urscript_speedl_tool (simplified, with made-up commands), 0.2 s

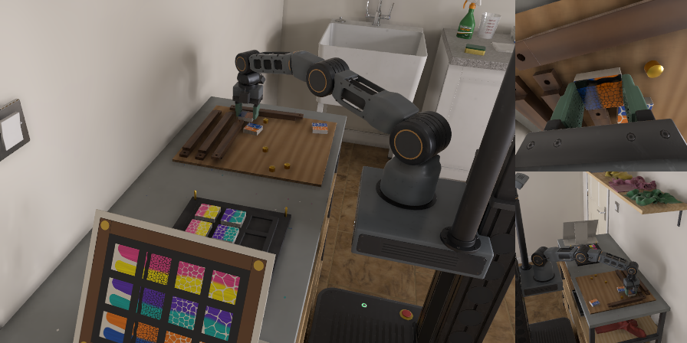R -10 697 1470, 0 100 0, 96 0 -28, 51. Base. Camera 737, 2 54 84, 100 -4 0

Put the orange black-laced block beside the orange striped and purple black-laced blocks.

speedl(in_tool([-0.098, 0.027, -0.091, 0.00, 0.00, -0.15]), a=5)
rq_move(144)
set_base([0.000, 0.000, 0.00])
